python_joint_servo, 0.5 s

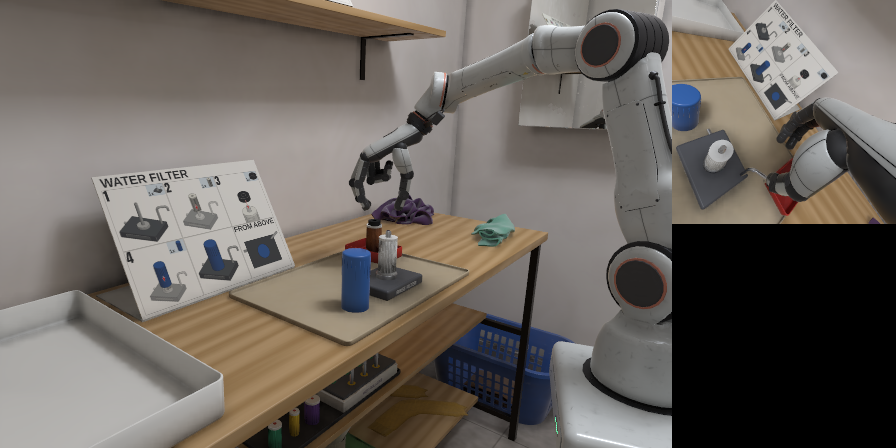R joints 42 14 91 16 67 -85, 579 -305 1003, -1 0 -100, 98 19 -1, 56, tips 21 28 177, 34 105 178, 9 105 178, -14 58 89, -31 56 81. Torso joints 406. Base. Camera 283 806 1240, 34 -91 -25, -94 -35 2
arm.servo_j([0.727, 0.240, 1.584, 0.281, 1.167, -1.490])
arm.gripper.move(0.056)
arm.move_thumb(0.021, 0.028, 0.177)
arm.move_index(0.034, 0.105, 0.178)
arm.move_middle(0.009, 0.105, 0.178)
arm.move_ring(-0.014, 0.058, 0.089)
arm.move_little(-0.031, 0.056, 0.081)
torso.move(0.406)
base.move(0.000, 0.000, 0.000)

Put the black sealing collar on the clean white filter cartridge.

arm.servo_j([0.802, 0.553, 1.159, 0.216, 1.320, -1.542])
arm.move_thumb(0.021, 0.027, 0.177)
arm.move_ring(-0.014, 0.057, 0.094)
arm.move_little(-0.030, 0.056, 0.084)
